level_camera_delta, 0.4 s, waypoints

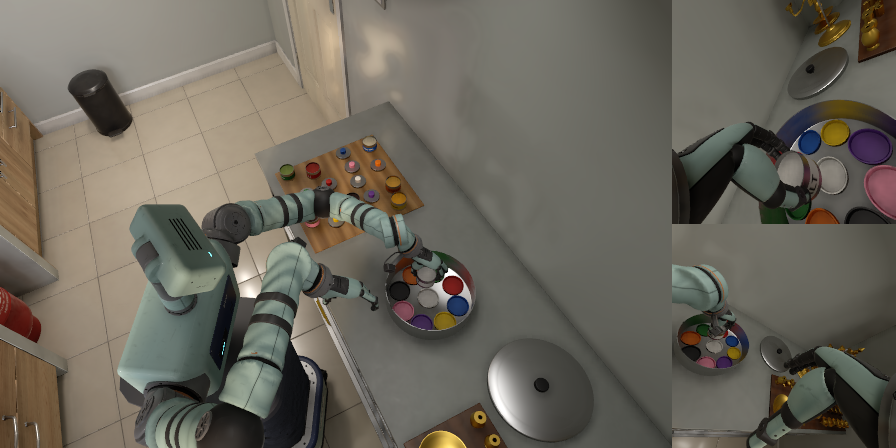R -52 865 391, 0 100 0, 100 0 -8, 81, tips 13 -10 103, 18 89 104, 3 90 105. L 146 1107 571, -1 100 0, -98 -1 21, 45, tips 13 -8 104, 18 -66 105, 3 -67 105. Base. Camera 1232, -8 82 56, 100 9 0

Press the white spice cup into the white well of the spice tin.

R499500500500500500500 L510499480500503499485t499486499i500509499m500506499 B500500500
